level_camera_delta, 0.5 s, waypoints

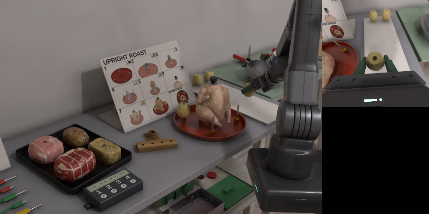R 397 661 1512, -47 67 57, 77 0 64, 51. Camera 763, 1 45 89, 100 -2 0

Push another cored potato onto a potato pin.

R394475496500425500491
